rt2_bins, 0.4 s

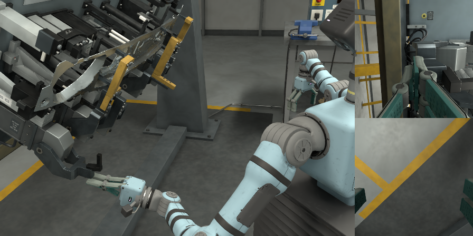R 524 -384 752, 0 0 -100, 0 100 0, 120. L 400 600 804, 58 76 30, -22 -21 95, 0. Camera -425 730 1373, 81 -41 -43, -47 -88 -5

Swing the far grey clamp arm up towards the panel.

0 128 128 128 128 128 128 0 124 124 136 126 128 131 255
